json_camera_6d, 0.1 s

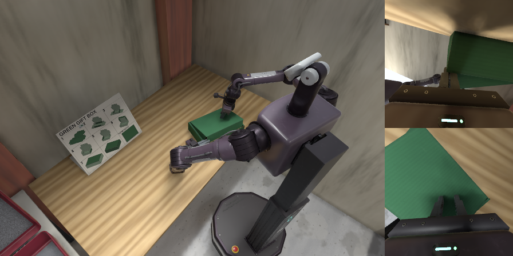R 189 -84 1593, -22 56 80, 16 -79 59, 26. L 90 80 1499, 86 -38 33, -50 -61 61, 2. Base. Camera 2073, 1 -64 -77
{"right": {"position": [0.189, -0.084, 1.593], "rotation": [-0.963, -0.257, -0.081, 0.160, -0.788, 0.594], "gripper": 0.026}, "left": {"position": [0.090, 0.080, 1.499], "rotation": [0.033, 0.698, 0.716, -0.505, -0.607, 0.614], "gripper": 0.002}, "base": [0.000, 0.000, 0.000]}

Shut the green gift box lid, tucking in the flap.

{"right": {"position": [0.189, -0.084, 1.594], "rotation": [-0.963, -0.257, -0.081, 0.161, -0.789, 0.593], "gripper": 0.026}, "left": {"position": [0.091, 0.080, 1.499], "rotation": [0.028, 0.693, 0.720, -0.503, -0.613, 0.609], "gripper": 0.000}, "base": [0.000, 0.000, 0.000]}
